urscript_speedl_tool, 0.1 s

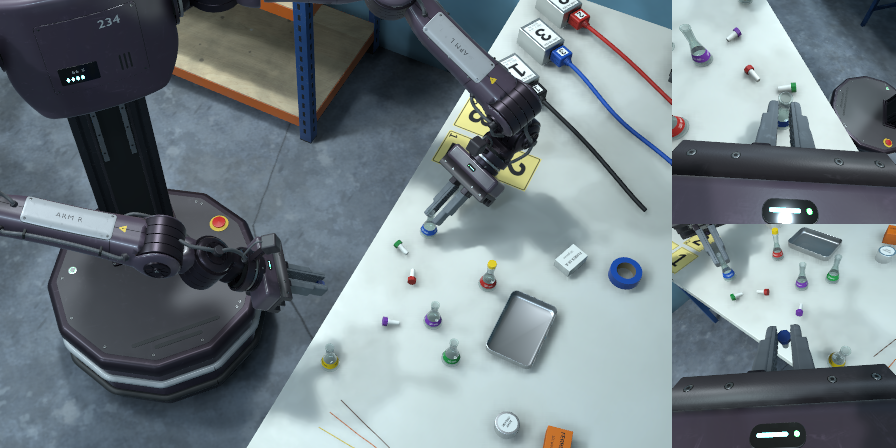R -39 1402 835, 80 57 16, 20 0 -98, 14. L 170 1469 1017, -66 57 -49, -59 1 80, 12. Camera 1527, 0 83 56, 100 1 0

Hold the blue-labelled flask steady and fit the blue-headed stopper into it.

speedl(in_tool([0.000, 0.000, 0.000, 0.00, 0.00, 0.00]), a=5) # right
rq_move(255) # right
speedl(in_tool([0.124, -0.034, 0.078, -0.09, 0.00, 0.06]), a=5) # left
rq_move(255) # left
